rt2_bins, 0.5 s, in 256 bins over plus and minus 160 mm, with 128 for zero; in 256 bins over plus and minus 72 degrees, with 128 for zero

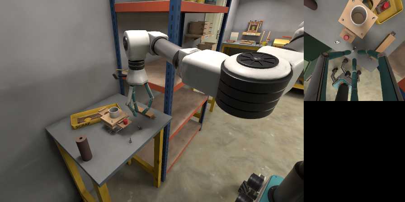R 426 -625 102, 0 0 -100, -96 -29 0, 26, tips 0 -20 200, 17 9 199, -17 10 199. Base. Camera 724 -187 476, -56 -65 -51, -76 65 0

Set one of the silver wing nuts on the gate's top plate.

0 128 128 102 128 128 128 216 128 128 128 128 128 128 128 128 128 128 128 128
